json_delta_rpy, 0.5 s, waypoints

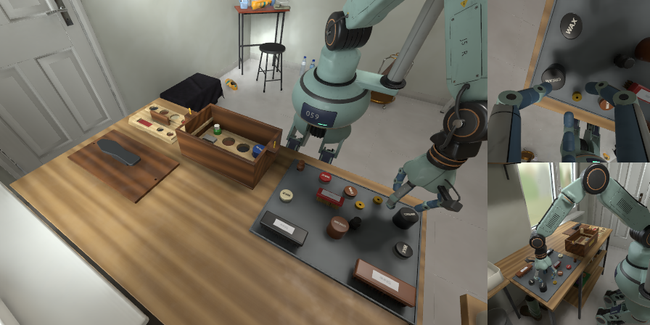R 394 330 88, -2 0 -100, -9 -100 1, 59, tips 0 -38 147, 33 19 147, -32 19 147. Base. Camera 888 145 561, -59 -36 -72, -53 85 1

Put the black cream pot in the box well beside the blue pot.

{"arm": {"position": {"x": 0.1, "y": 34.7, "z": -8.9}, "rotation": {"roll": 0.0, "pitch": -1.5, "yaw": 4.3}, "thumb": {"thumb_x": 0.0, "thumb_y": 0.0, "thumb_z": 0.1}, "index": {"index_x": 0.3, "index_y": 0.3, "index_z": -0.8}, "middle": {"middle_x": -0.7, "middle_y": 0.5, "middle_z": -0.8}}, "base": {"forward": -0.1, "left": 0.1, "turn_left": 0.0}}
